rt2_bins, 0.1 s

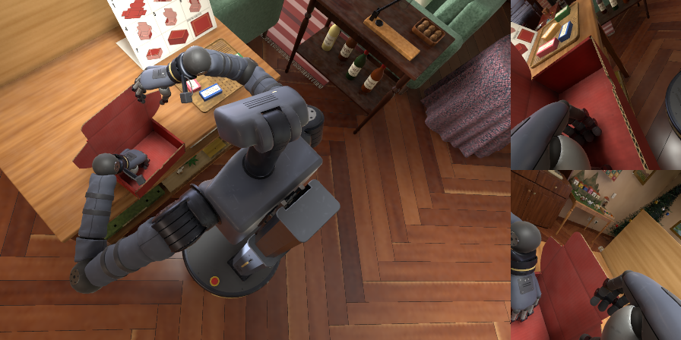R 441 50 1080, 11 11 -99, 65 75 16, 39, tips 15 20 125, 21 74 125, 4 74 125, -13 75 122, -27 77 109. L 390 189 804, -5 11 -99, -37 92 12, 40, tips 14 -19 125, 21 -74 126, 4 -74 125, -12 -75 122, -28 -77 109. Base. Camera -91 286 1917, 18 -36 -91, -66 -73 16

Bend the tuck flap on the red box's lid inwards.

0 134 134 134 129 127 107 150 128 128 128 128 128 128 128 128 128 128 128 128 128 128 128 128 128 126 128 128 128 149 128 128 128 128 128 128 128 128 128 128 128 128 128 128 128 128 128 128
